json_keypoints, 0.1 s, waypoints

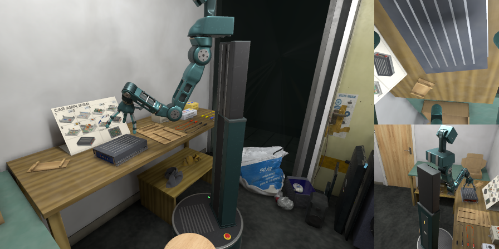R 527 -40 1016, 31 -3 -95, 5 100 -2, 148, tips 0 -84 153, 73 42 152, -73 42 152. Base. Camera 389 1072 1422, -20 -91 -35, -98 22 0
{"arm": {"points": [489.1, -35.7, 1130.1, 522.0, -123.3, 1017.5, 531.1, 44.3, 1014.9], "thumb": [0.0, -84.5, 152.6], "index": [73.4, 42.4, 152.5], "middle": [-73.2, 42.3, 152.3]}, "base": [0.0, 0.0, 0.000]}

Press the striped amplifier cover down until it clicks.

{"arm": {"points": [435.2, -31.1, 1136.4, 479.5, -119.2, 1028.1, 491.9, 48.1, 1027.0], "thumb": [0.0, -84.6, 152.8], "index": [73.6, 41.9, 152.5], "middle": [-72.1, 41.2, 152.9]}, "base": [-0.1, 0.0, 0.001]}
